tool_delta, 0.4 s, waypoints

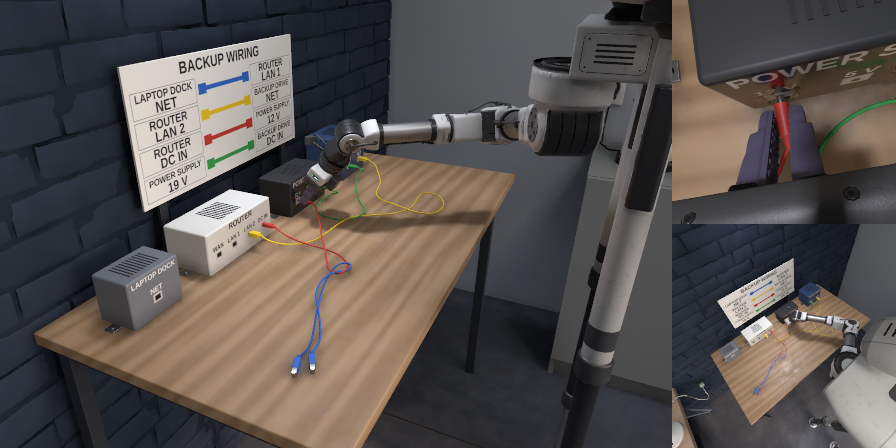R -85 547 1307, -51 82 25, 45 1 89, 10. Base. Camera 597, 0 43 90, 100 1 0

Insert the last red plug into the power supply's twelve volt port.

R509500506499501500490 B500500500
